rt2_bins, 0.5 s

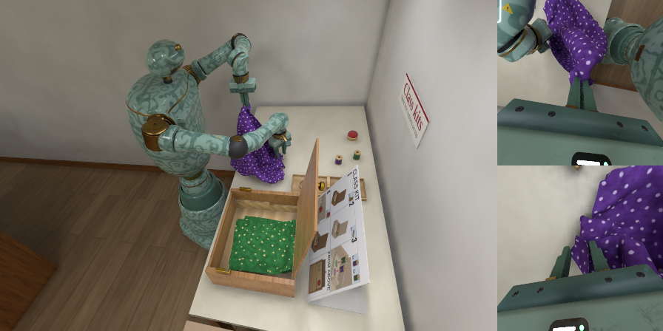R 530 -13 65, 0 1 -100, -76 -65 -1, 35. L 382 41 339, 0 0 -100, -99 13 0, 3. Base. Camera 575 -971 959, -16 69 -70, 99 9 -14

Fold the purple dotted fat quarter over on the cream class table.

0 127 127 114 128 129 128 199 128 128 128 128 128 128 255 128 128 128
